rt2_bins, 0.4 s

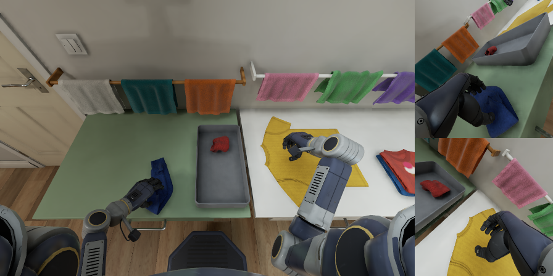R 443 -324 972, 0 0 -100, 100 9 0, 37, tips 15 21 124, 21 73 125, 4 73 125, -13 73 122, -28 76 109. L 311 214 851, 25 -16 -95, -80 52 -30, 58, tips 15 -10 125, 21 -84 126, 4 -84 126, -13 -84 122, -28 -87 109. Base. Head 0 55. Camera 104 0 1559, 57 0 -82, 0 -100 0

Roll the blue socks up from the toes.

0 128 128 128 128 128 128 156 128 128 128 128 128 128 128 128 128 128 128 128 128 128 128 123 130 133 106 95 130 99 128 128 128 128 129 128 128 128 128 128 128 128 129 129 128 128 128 128 128 128
